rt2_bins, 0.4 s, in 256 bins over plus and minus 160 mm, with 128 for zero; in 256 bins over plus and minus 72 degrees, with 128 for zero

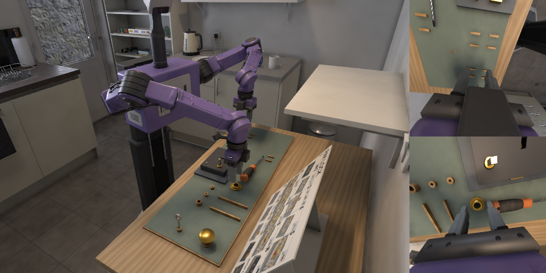R 531 -85 65, 0 0 -100, -20 98 0, 42. L 364 203 117, 0 0 -100, -99 -14 0, 37. Base. Camera 983 -720 679, -59 63 -50, 74 67 -3

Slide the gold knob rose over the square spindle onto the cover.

0 128 128 122 128 128 128 140 128 128 128 128 128 128 154 128 128 128
